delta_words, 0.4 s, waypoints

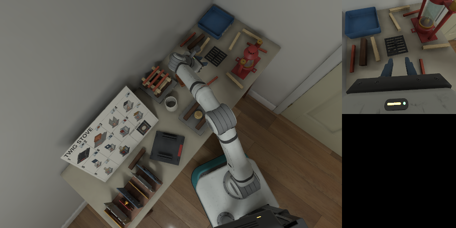R 58 1253 635, 57 73 38, 61 -7 -79, 33. Camera 1340, -8 96 27, 100 9 0

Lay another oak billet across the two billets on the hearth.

R left 34 down 28 away 157 tipaway 2 ccw 5 tipleft 4
